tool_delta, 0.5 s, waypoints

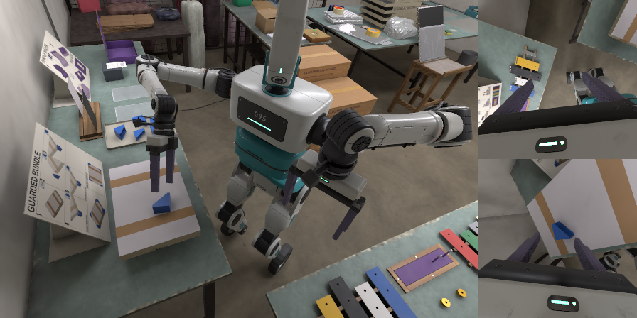R -205 699 574, -2 85 -53, 23 52 82, 89. L 210 534 360, 0 100 0, -77 0 64, 128. Base. Camera 904, 5 70 71, 100 -7 0

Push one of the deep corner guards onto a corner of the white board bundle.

R495481533446522537500 L500500500500500500500 B500500500
